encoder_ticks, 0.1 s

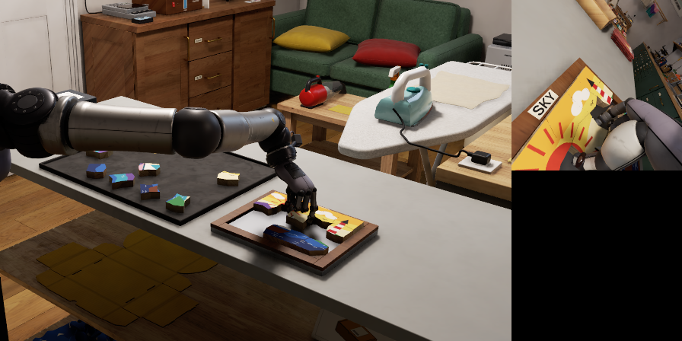R joints 117 85 49 81 -118 -94 120, 358 -581 871, 0 1 -100, -54 -84 -1, 29, tips 13 11 105, 12 67 105, 5 37 53, -9 36 47. Torso joints 742. Base. Camera -913 -849 1522, 88 26 -39, 29 -96 3
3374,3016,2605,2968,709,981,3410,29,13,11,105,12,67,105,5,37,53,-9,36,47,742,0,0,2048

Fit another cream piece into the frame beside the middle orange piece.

3374,3017,2606,2968,709,981,3410,32,13,8,105,12,70,105,5,37,53,-9,36,47,742,0,0,2048
